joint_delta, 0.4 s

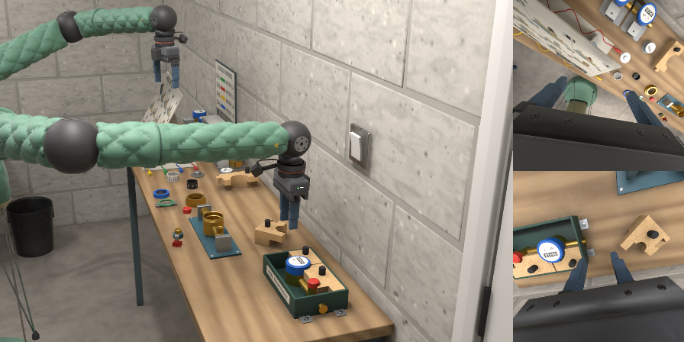R joints -9 100 2 79 101 -86 6, 609 -905 113, -3 1 -100, 29 96 0, 44. L joints 109 16 -87 93 -72 97 -101, 715 -130 310, 0 0 -100, 0 -100 0, 110. Torso joints 594. Camera -301 -1971 764, 57 75 -35, 80 -60 0

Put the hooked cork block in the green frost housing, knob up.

R428547534564580517822500 L500499500500500500501500
